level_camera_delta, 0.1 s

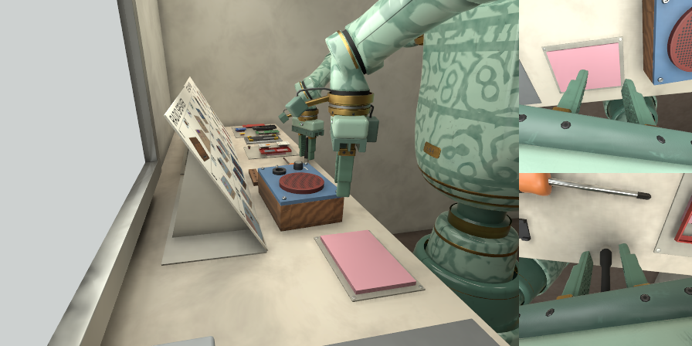R 151 320 966, 1 100 0, -50 1 86, 36. L 137 210 476, -1 100 0, 17 0 98, 46. Base. Camera 1145, -1 37 93, 100 3 0

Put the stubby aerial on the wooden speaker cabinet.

R500500500500500500464 L500500500 B500500500
